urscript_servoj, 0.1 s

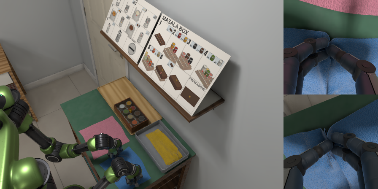R joints 1 1 126 -9 -88 -170, 491 -243 26, 0 0 -100, -97 24 0, 0, tips 0 -5 143, 12 9 145, -12 7 145. L joints -39 13 111 -25 -91 -147, 484 -44 27, 0 0 -100, 100 3 0, 0, tips 0 2 144, 12 -12 146, -12 -10 147. Torso joints 508. Base. Camera 226 -738 1343, 38 58 -72, 84 -55 0
servoj([0.0112, 0.0178, 2.1922, -0.1493, -1.5274, -2.9617]) # right
rq_move(255) # right
set_thumb([0.000, -0.005, 0.143]) # right
set_index([0.012, 0.009, 0.145]) # right
set_middle([-0.012, 0.007, 0.145]) # right
servoj([-0.6756, 0.2231, 1.9353, -0.4278, -1.5893, -2.5678]) # left
rq_move(255) # left
set_thumb([0.000, 0.002, 0.144]) # left
set_index([0.012, -0.012, 0.146]) # left
set_middle([-0.012, -0.010, 0.147]) # left
set_torso([0.508])
set_base([0.000, 0.000, 0.0000])

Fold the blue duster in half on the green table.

servoj([0.0111, 0.0299, 2.1908, -0.1472, -1.5520, -2.9610]) # right
set_thumb([0.000, -0.001, 0.142]) # right
set_index([0.012, 0.006, 0.144]) # right
set_middle([-0.012, 0.002, 0.143]) # right
servoj([-0.6740, 0.2348, 1.9275, -0.4242, -1.6069, -2.5728]) # left
set_thumb([0.000, -0.005, 0.141]) # left
set_index([0.012, -0.007, 0.144]) # left
set_middle([-0.012, -0.001, 0.144]) # left
